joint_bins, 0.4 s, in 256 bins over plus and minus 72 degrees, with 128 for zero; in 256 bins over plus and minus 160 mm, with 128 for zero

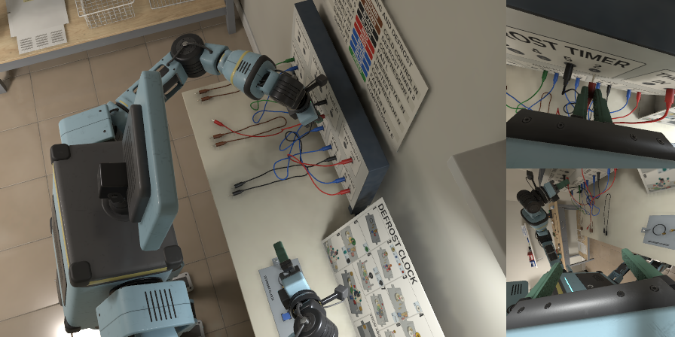R joints -17 109 53 110 -23 65 -165, 407 -232 388, 2 84 -55, 23 -54 -81, 110. L joints 118 34 -86 87 73 -81 54, 643 191 264, 49 -1 -87, 2 -100 2, 11. Torso joints 457. Base. Camera 257 -527 1623, 10 41 -91, 96 -29 -2

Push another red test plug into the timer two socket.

128 128 128 128 128 128 128 255 128 126 128 124 128 129 126 0 128 128 128 128
